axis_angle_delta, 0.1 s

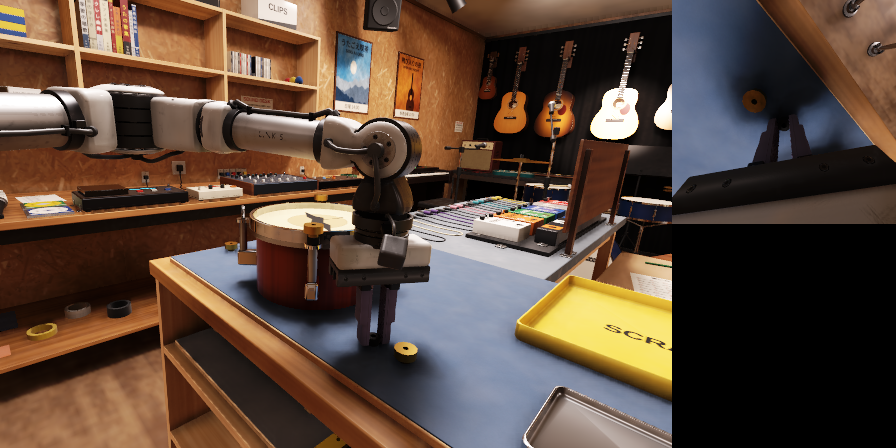R 728 -181 27, 0 0 -100, -85 52 0, 16. Base. Camera 402 -427 263, 69 68 -24, 71 -70 5

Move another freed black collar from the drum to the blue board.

position: 0.0 0.0 -0.1; gripper: 2.7
base: 0.0 0.0 0.0
